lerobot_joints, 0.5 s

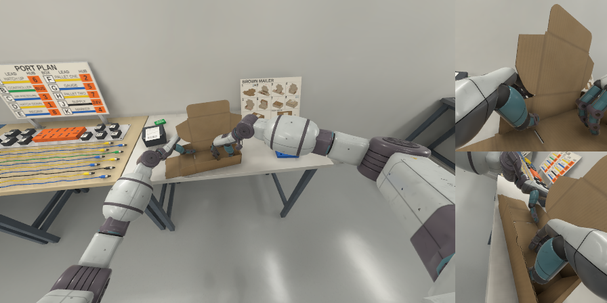R joints 85 40 -82 95 74 -47 -5, 733 -50 884, 1 0 -100, 53 85 0, 49, tips 21 23 153, 29 93 154, 6 94 155. L joints 41 23 -18 85 74 -33 -2, 832 112 891, 26 -76 -60, -91 0 -41, 38, tips 21 -29 153, 30 -87 154, 6 -87 154. Torso joints 509. Base. Head -7 45. Camera 176 -10 1482, 70 -9 -71, -12 -99 0
{"right_j1.pos": 84.6, "right_j2.pos": 40.3, "right_j3.pos": -81.5, "right_j4.pos": 94.6, "right_j5.pos": 73.9, "right_j6.pos": -46.9, "right_j7.pos": -5.4, "right_grip.pos": 41, "right_thumb_x.pos": 21.0, "right_thumb_y.pos": 23.4, "right_thumb_z.pos": 152.8, "right_index_x.pos": 29.4, "right_index_y.pos": 92.9, "right_index_z.pos": 154.3, "right_middle_x.pos": 5.7, "right_middle_y.pos": 93.5, "right_middle_z.pos": 154.6, "left_j1.pos": 40.7, "left_j2.pos": 22.9, "left_j3.pos": -17.8, "left_j4.pos": 85.1, "left_j5.pos": 74.3, "left_j6.pos": -33.3, "left_j7.pos": -2.1, "left_grip.pos": 32, "left_thumb_x.pos": 21.5, "left_thumb_y.pos": -28.7, "left_thumb_z.pos": 153.2, "left_index_x.pos": 29.9, "left_index_y.pos": -86.8, "left_index_z.pos": 154.4, "left_middle_x.pos": 5.9, "left_middle_y.pos": -87.2, "left_middle_z.pos": 154.4, "t1.pos": 509.0, "forward.pos": 0.0, "left.pos": 0.0, "turn_left.pos": 0.0, "pan.pos": -6.9, "tilt.pos": 45.0}

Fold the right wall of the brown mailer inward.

{"right_j1.pos": 85.2, "right_j2.pos": 38.9, "right_j3.pos": -82.4, "right_j4.pos": 91.7, "right_j5.pos": 77.3, "right_j6.pos": -46.5, "right_j7.pos": -9.9, "right_grip.pos": 42, "right_thumb_x.pos": 22.1, "right_thumb_y.pos": 22.5, "right_thumb_z.pos": 153.8, "right_index_x.pos": 29.4, "right_index_y.pos": 92.9, "right_index_z.pos": 154.3, "right_middle_x.pos": 6.1, "right_middle_y.pos": 93.5, "right_middle_z.pos": 154.0, "left_j1.pos": 42.9, "left_j2.pos": 23.4, "left_j3.pos": -19.2, "left_j4.pos": 81.9, "left_j5.pos": 82.2, "left_j6.pos": -36.0, "left_j7.pos": -9.4, "left_grip.pos": 31, "left_thumb_x.pos": 20.9, "left_thumb_y.pos": -29.1, "left_thumb_z.pos": 153.1, "left_index_x.pos": 30.0, "left_index_y.pos": -87.0, "left_index_z.pos": 154.2, "left_middle_x.pos": 5.8, "left_middle_y.pos": -86.6, "left_middle_z.pos": 154.4, "t1.pos": 509.1, "forward.pos": 0.0, "left.pos": -0.1, "turn_left.pos": 0.0, "pan.pos": -6.9, "tilt.pos": 45.0}
